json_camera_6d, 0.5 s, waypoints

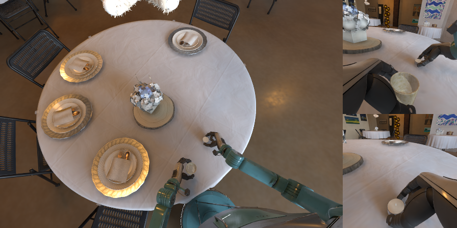R 211 155 959, -58 17 79, 30 -86 41, 23, tips 15 20 125, 15 73 125, 6 43 75. L 105 299 868, 72 15 68, 22 88 -43, 58, tips 15 -11 124, 21 -84 125, 4 -84 125. Camera 951, -2 -43 -90
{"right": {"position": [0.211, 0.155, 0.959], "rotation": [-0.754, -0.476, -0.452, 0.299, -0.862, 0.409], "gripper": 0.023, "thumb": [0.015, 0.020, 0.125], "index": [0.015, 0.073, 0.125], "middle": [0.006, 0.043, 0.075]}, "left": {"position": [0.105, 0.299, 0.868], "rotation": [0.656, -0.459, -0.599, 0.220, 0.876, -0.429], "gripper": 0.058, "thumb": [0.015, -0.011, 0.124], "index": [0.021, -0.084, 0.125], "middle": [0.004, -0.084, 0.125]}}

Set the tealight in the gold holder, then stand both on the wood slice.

{"right": {"position": [0.211, 0.155, 0.959], "rotation": [-0.748, -0.475, -0.463, 0.301, -0.865, 0.401], "gripper": 0.005, "thumb": [0.016, 0.031, 0.122], "index": [0.017, 0.060, 0.123], "middle": [0.006, 0.043, 0.072]}, "left": {"position": [0.104, 0.299, 0.868], "rotation": [0.656, -0.459, -0.599, 0.220, 0.876, -0.429], "gripper": 0.035, "thumb": [0.016, -0.023, 0.123], "index": [0.021, -0.076, 0.125], "middle": [0.004, -0.080, 0.125]}}
